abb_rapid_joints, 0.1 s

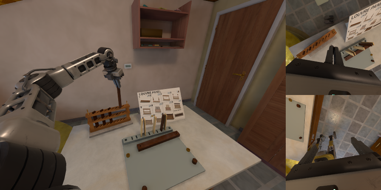R joints 123 58 -87 120 -59 107 -113, 320 -220 411, 0 0 -100, 0 -100 0, 110. L joints 119 76 -99 75 -94 89 16, 472 558 375, 34 12 -93, 31 -95 0, 5. Torso joints 478. Base. Head 39 25. Camera 112 58 584, 70 57 -42, 63 -78 0
T_ROB_R: MoveAbsJ [122.6,58.0,-87.3,119.6,-58.9,106.8,-113.2], vmax, fine, tool0;
T_ROB_R: g_MoveTo 110.0;
T_ROB_L: MoveAbsJ [118.7,76.4,-99.3,75.2,-94.4,89.2,15.5], vmax, fine, tool0;
T_ROB_L: g_MoveTo 5.3;
Set_torso [478.0];
Set_base [0.0,0.0,0.0];
Set_head [39.0,24.9];

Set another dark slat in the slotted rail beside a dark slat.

T_ROB_R: MoveAbsJ [122.5,58.0,-87.3,119.6,-59.0,106.8,-113.3], vmax, fine, tool0;
T_ROB_L: MoveAbsJ [119.0,73.5,-102.0,60.9,-90.9,86.0,-0.7], vmax, fine, tool0;
T_ROB_L: g_MoveTo 0.0;
